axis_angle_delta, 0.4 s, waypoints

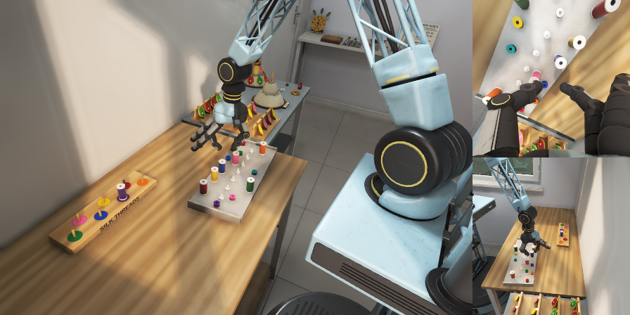R 621 -116 111, 3 3 -100, 70 71 4, 32, tips 0 -29 176, 30 119 162, 0 27 178, -30 118 163. Camera 94 637 713, 44 -69 -58, -81 -58 6

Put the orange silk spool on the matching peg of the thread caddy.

position: -4.7 -11.7 -0.1; rotation: -0.74 0.59 -0.32 0.3; thumb: 0.0 0.0 0.0; index: 0.0 0.6 -0.6; middle: 0.0 0.0 0.0; ring: 0.0 0.7 -0.6
